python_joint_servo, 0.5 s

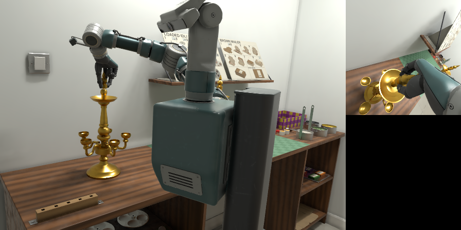R joints 126 32 -109 72 81 -112 104, 611 -250 401, 2 0 -100, 24 -97 0, 23, tips 16 29 124, 24 68 125, 5 67 124, -10 43 56, -22 42 51. Torso joints 678. Base. Camera -235 632 534, 48 -85 -21, -86 -50 5
arm.servo_j([2.198, 0.554, -1.897, 1.258, 1.415, -1.953, 1.809])
arm.gripper.move(0.023)
arm.move_thumb(0.016, 0.029, 0.124)
arm.move_index(0.024, 0.068, 0.125)
arm.move_middle(0.005, 0.067, 0.124)
arm.move_ring(-0.010, 0.043, 0.056)
arm.move_little(-0.022, 0.042, 0.051)
torso.move(0.678)
base.move(0.000, 0.000, 0.000)

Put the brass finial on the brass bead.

arm.servo_j([2.259, 0.777, -1.883, 1.495, 1.426, -1.562, 1.220])
arm.gripper.move(0.037)
arm.move_thumb(0.015, 0.020, 0.124)
arm.move_index(0.024, 0.074, 0.125)
arm.move_middle(0.005, 0.075, 0.125)
arm.move_ring(-0.010, 0.042, 0.058)
arm.move_little(-0.021, 0.041, 0.052)
torso.move(0.679)
